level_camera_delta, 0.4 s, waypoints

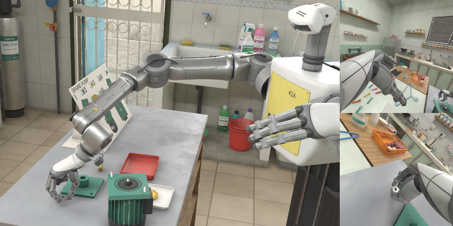R -295 775 1133, -2 100 -1, -97 -2 -25, 17, tips 16 35 134, 26 67 135, 6 69 135, -11 46 60. L 220 329 732, -67 62 40, 69 32 65, 104, tips 9 10 133, 25 -112 135, 7 -113 135, -11 -113 131. Base. Camera 818, 2 38 93, 100 -6 0

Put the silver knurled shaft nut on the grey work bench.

R495528502501502498485t498516495i499493498m501493497r500499500 L501499501500500500500 B500500500
